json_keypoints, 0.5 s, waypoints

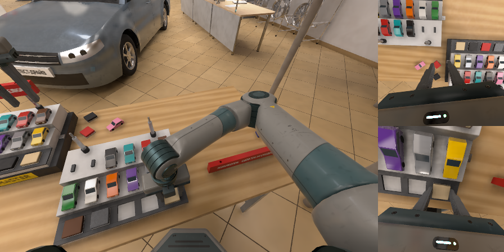R 302 67 35, 0 0 -100, 30 -95 0, 55. L 505 522 303, 0 0 -100, -46 89 0, 42. Base. Head 0 48. Camera 134 3 596, 67 0 -75, 0 -100 0
{"right": {"points": [302.2, 67.0, 154.8, 291.0, 102.4, 34.7, 313.2, 31.0, 34.9]}, "left": {"points": [505.6, 522.5, 423.2, 490.9, 549.9, 303.3, 519.5, 495.0, 303.2]}, "base": [0.0, 0.0, 0.000], "head": [0.001, 0.837]}

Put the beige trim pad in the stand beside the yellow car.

{"right": {"points": [302.1, 66.8, 155.0, 288.7, 109.5, 34.9, 315.4, 23.7, 35.1]}, "left": {"points": [505.7, 522.4, 423.3, 491.0, 549.8, 303.3, 519.5, 494.9, 303.3]}, "base": [0.0, -0.1, 0.000], "head": [-0.002, 0.837]}
